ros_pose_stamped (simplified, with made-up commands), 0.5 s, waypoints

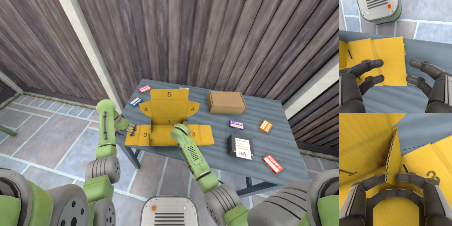R 548 -81 792, 55 -12 -83, -37 -92 -12, 0, tips 18 -8 130, 18 7 128, -18 6 128, -18 -5 128. L 515 264 812, -3 -21 -98, 16 96 -22, 50, tips 19 34 134, 18 -31 131, -18 -31 131, -18 31 131. Base. Head 0 52. Camera 104 1 1552, 62 0 -79, 0 -100 0
right_pose: {position: {x: 0.5477, y: -0.0805, z: 0.7922}, orientation: {x: 0.935, y: -0.200, z: 0.293, w: 0.000}}
right_gripper: {position: 0.0000}
right_thumb: {thumb_x: 0.0185, thumb_y: -0.0083, thumb_z: 0.1302}
right_index: {index_x: 0.0184, index_y: 0.0075, index_z: 0.1284}
right_middle: {middle_x: -0.0184, middle_y: 0.0057, middle_z: 0.1284}
right_ring: {ring_x: -0.0184, ring_y: -0.0047, ring_z: 0.1282}
left_pose: {position: {x: 0.5151, y: 0.2640, z: 0.8123}, orientation: {x: -0.079, y: -0.991, z: 0.108, w: 0.008}}
left_gripper: {position: 0.0496}
left_thumb: {thumb_x: 0.0186, thumb_y: 0.0341, thumb_z: 0.1341}
left_index: {index_x: 0.0184, index_y: -0.0315, index_z: 0.1311}
left_middle: {middle_x: -0.0184, middle_y: -0.0313, middle_z: 0.1308}
left_ring: {ring_x: -0.0184, ring_y: 0.0309, ring_z: 0.1309}
base: {forward: 0.0000, left: 0.0000, turn_left: 0.000}
head: {pan: -0.001, tilt: 0.908}

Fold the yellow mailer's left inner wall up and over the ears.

right_pose: {position: {x: 0.5450, y: -0.0813, z: 0.7779}, orientation: {x: 0.938, y: -0.197, z: 0.286, w: 0.000}}
right_thumb: {thumb_x: 0.0184, thumb_y: 0.0056, thumb_z: 0.1200}
right_index: {index_x: 0.0184, index_y: -0.0134, index_z: 0.1154}
right_middle: {middle_x: -0.0184, middle_y: -0.0120, middle_z: 0.1154}
right_ring: {ring_x: -0.0184, ring_y: 0.0127, ring_z: 0.1153}
left_pose: {position: {x: 0.5195, y: 0.2692, z: 0.8064}, orientation: {x: -0.084, y: -0.993, z: 0.079, w: 0.008}}
left_gripper: {position: 0.0466}
left_thumb: {thumb_x: 0.0186, thumb_y: 0.0310, thumb_z: 0.1308}
left_index: {index_x: 0.0184, index_y: -0.0317, index_z: 0.1310}
left_middle: {middle_x: -0.0184, middle_y: -0.0316, middle_z: 0.1312}
left_ring: {ring_x: -0.0184, ring_y: 0.0313, ring_z: 0.1305}
